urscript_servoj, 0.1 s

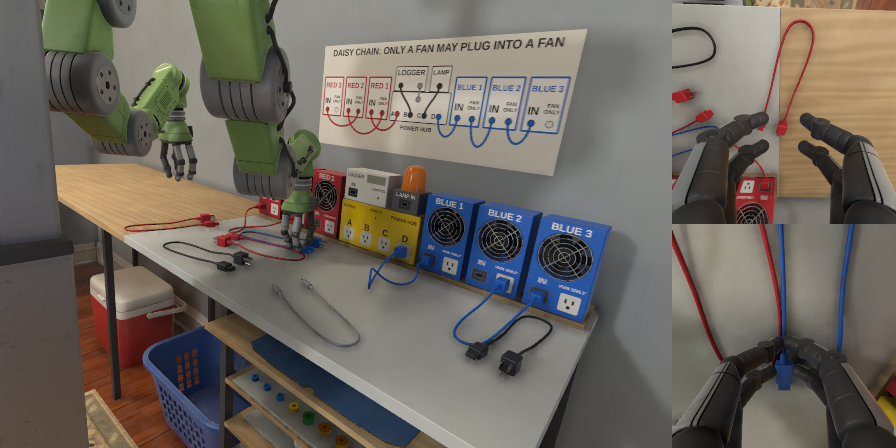R joints -34 34 -6 73 135 125 154, 504 88 19, 1 -2 -100, 96 27 0, 0, tips 18 -6 147, 18 6 148, -18 16 146, -18 -16 145. L joints 44 -22 70 72 114 159 -21, 370 454 155, 9 0 -100, 0 100 0, 34, tips 18 25 147, 18 -25 147, -18 -25 147, -18 25 147. Torso joints 751. Base. Camera -188 -612 344, 74 62 -26, 65 -75 9
servoj([-0.6020, 0.5861, -0.1034, 1.2701, 2.3557, 2.1839, 2.6953]) # right
rq_move(255) # right
set_thumb([0.018, -0.006, 0.147]) # right
set_index([0.018, 0.006, 0.148]) # right
set_middle([-0.018, 0.016, 0.146]) # right
set_ring([-0.018, -0.016, 0.145]) # right
servoj([0.7622, -0.3813, 1.2269, 1.2586, 1.9911, 2.7720, -0.3736]) # left
rq_move(187) # left
set_thumb([0.018, 0.025, 0.147]) # left
set_index([0.018, -0.025, 0.147]) # left
set_middle([-0.018, -0.025, 0.147]) # left
set_ring([-0.018, 0.025, 0.147]) # left
set_torso([0.751])
set_base([0.000, 0.000, 0.0000])

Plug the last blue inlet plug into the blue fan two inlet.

servoj([-0.6030, 0.5791, -0.0879, 1.2909, 2.3252, 2.2305, 2.6672]) # right
rq_move(254) # right
set_thumb([0.018, 0.026, 0.127]) # right
set_index([0.018, -0.035, 0.115]) # right
set_middle([-0.018, -0.024, 0.121]) # right
set_ring([-0.018, 0.023, 0.122]) # right
set_middle([-0.018, -0.026, 0.147]) # left
set_ring([-0.018, 0.026, 0.147]) # left
set_base([0.000, 0.000, 0.0002])
